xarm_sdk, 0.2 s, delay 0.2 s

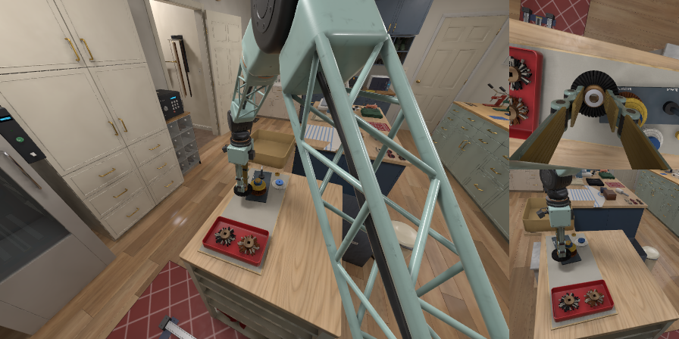R 652 544 143, 0 0 -100, 100 7 0, 42. Camera 61 243 719, 75 30 -59, 37 -93 0
arm.set_servo_cartesian([651.7, 544.3, 142.5, -179.9, -0.1, 93.8])
arm.set_gripper_position(204)

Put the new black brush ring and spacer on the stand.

arm.set_servo_cartesian([746.9, 536.2, 167.8, -180.0, 0.2, 96.5])
arm.set_gripper_position(162)
